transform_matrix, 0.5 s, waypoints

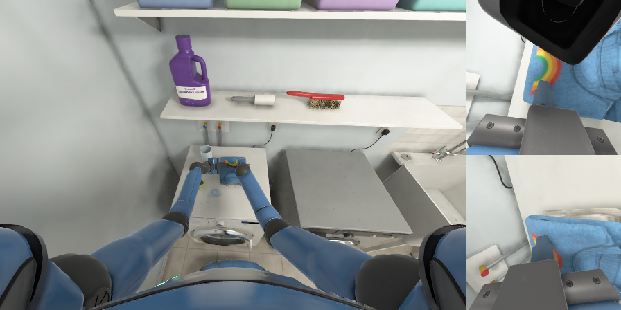R 687 -50 110, 71 0 -71, -71 0 -71, 0. L 688 56 111, 56 -59 -58, -72 0 -70, 0. Base. Camera 107 0 912, 63 0 -77, 0 -100 0
right matrix: -0.002 -0.706 0.708 0.687 -1.000 0.003 0.000 -0.050 -0.002 -0.708 -0.706 0.110; gripper: 0.000
left matrix: -0.413 -0.717 0.562 0.688 -0.805 -0.002 -0.594 0.056 0.427 -0.697 -0.576 0.111; gripper: 0.000
base: 0.000 0.000 0.000

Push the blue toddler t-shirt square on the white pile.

right matrix: -0.003 -0.706 0.708 0.692 -1.000 0.004 0.000 -0.050 -0.003 -0.708 -0.706 0.096
left matrix: -0.412 -0.717 0.562 0.692 -0.805 -0.001 -0.593 0.057 0.426 -0.697 -0.577 0.097
